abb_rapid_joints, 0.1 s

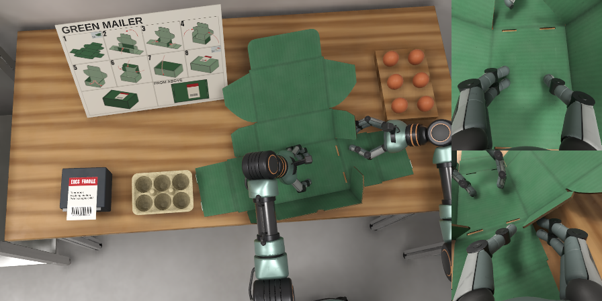R joints 38 12 63 61 -85 14, 668 -165 38, 29 75 -59, 95 -32 6, 32, tips 0 -25 146, 12 24 146, -12 24 146. L joints 40 -12 66 28 -97 8, 615 -7 23, 5 -61 -79, -99 5 -10, 56, tips 0 37 145, 12 -36 147, -12 -36 147. Torso joints 620. Base. Camera 330 277 1322, 28 -6 -96, -20 -98 0
T_ROB_R: MoveAbsJ [38.2,12.2,63.0,61.2,-84.9,14.3], vmax, fine, tool0;
T_ROB_R: g_MoveTo 32.4;
T_ROB_R: Set_thumb [0.0,-25.5,145.7];
T_ROB_R: Set_index [11.5,24.1,146.2];
T_ROB_R: Set_middle [-11.5,24.0,146.3];
T_ROB_L: MoveAbsJ [40.0,-12.3,65.7,27.6,-96.9,8.5], vmax, fine, tool0;
T_ROB_L: g_MoveTo 55.5;
T_ROB_L: Set_thumb [0.0,36.7,145.3];
T_ROB_L: Set_index [11.5,-35.9,146.8];
T_ROB_L: Set_middle [-11.5,-35.9,146.5];
Set_torso [620.2];
Set_base [0.0,0.0,0.0];

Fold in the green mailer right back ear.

T_ROB_R: MoveAbsJ [38.2,12.1,63.3,62.0,-86.1,13.7], vmax, fine, tool0;
T_ROB_R: g_MoveTo 30.0;
T_ROB_R: Set_thumb [0.0,-22.5,144.7];
T_ROB_R: Set_index [11.5,23.1,146.2];
T_ROB_R: Set_middle [-11.5,23.0,146.3];
T_ROB_L: MoveAbsJ [38.7,-12.7,65.6,26.6,-95.1,7.3], vmax, fine, tool0;
T_ROB_L: g_MoveTo 57.9;
T_ROB_L: Set_thumb [0.0,39.3,147.1];
T_ROB_L: Set_index [11.5,-36.2,146.8];
T_ROB_L: Set_middle [-11.5,-35.9,146.8];
Set_torso [619.4];
Set_base [-0.2,0.0,0.0];
